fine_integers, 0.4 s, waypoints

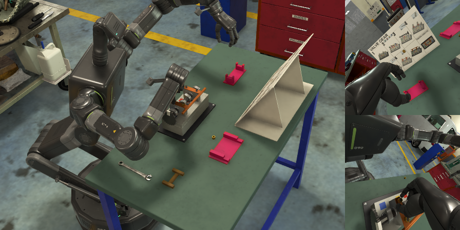R 399 -65 991, -1 0 -100, -37 93 0, 9, tips 15 30 125, 16 64 125, 6 43 74, -10 40 66, -21 39 60. L 568 284 1062, 0 0 -100, -93 37 0, 46, tips 14 -16 125, 24 -76 125, 6 -77 125, -10 -40 66, -21 -39 59. Camera 797 -1372 2119, -22 71 -67, 97 23 -7
39910,-6475,99064,5837,-30809,10,858,1493,2986,12454,1555,6389,12517,586,4298,7358,-1005,4036,6580,-2112,3937,5960,56810,28369,106183,-17611,26016,10,4563,1449,-1612,12476,2394,-7642,12515,597,-7709,12492,-1006,-3994,6634,-2103,-3910,5929

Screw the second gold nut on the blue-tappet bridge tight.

39922,-6513,99057,6862,-30601,42,801,1501,2995,12454,1513,6305,12575,572,4310,7328,-1003,4032,6517,-2085,3939,5972,56769,28377,106227,-17609,26013,15,4614,1458,-1583,12400,2398,-7647,12513,594,-7715,12488,-1023,-4011,6564,-2065,-3913,5945
